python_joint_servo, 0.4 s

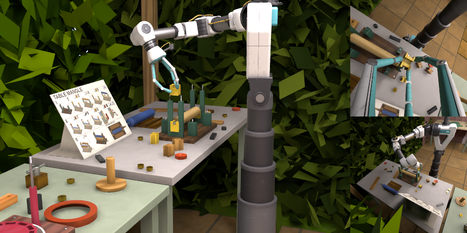R joints 76 52 -84 93 -74 104 145, 383 -204 246, -50 11 -86, 20 98 0, 33, tips 0 -25 199, 19 11 199, -19 11 199. Torso joints 474. Base. Camera 6 1903 634, 17 -96 -24, -98 -17 -1
arm.servo_j([1.332, 0.910, -1.470, 1.629, -1.292, 1.809, 2.529])
arm.gripper.move(0.033)
arm.move_thumb(0.000, -0.025, 0.199)
arm.move_index(0.019, 0.011, 0.199)
arm.move_middle(-0.019, 0.011, 0.199)
torso.move(0.474)
base.move(0.000, 0.000, 0.000)

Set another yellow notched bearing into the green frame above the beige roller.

arm.servo_j([1.303, 0.906, -1.482, 1.612, -1.308, 1.783, 2.528])
arm.gripper.move(0.018)
arm.move_thumb(0.000, -0.013, 0.196)
arm.move_index(0.011, 0.002, 0.196)
arm.move_middle(-0.012, 0.002, 0.196)
